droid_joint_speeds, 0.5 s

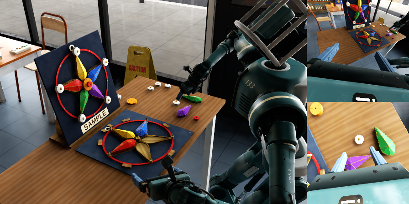R joints 79 85 -101 137 -137 80 102, 359 -382 84, 37 -33 -87, -66 -75 0, 69. L joints 5 63 28 91 -58 85 -64, 437 421 289, 50 -79 -35, -87 -48 -13, 110. Torso joints 362. Base. Camera 361 1120 975, 9 -84 -53, -100 -10 -1

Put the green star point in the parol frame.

[-0.22, 1.00, -0.12, 0.06, -0.08, -1.03, -1.10, 0.37, 0.00, 0.00, -0.01, 0.00, 0.00, 0.00, 0.00, 0.00, -0.001, 0.000, 0.000, 0.000]
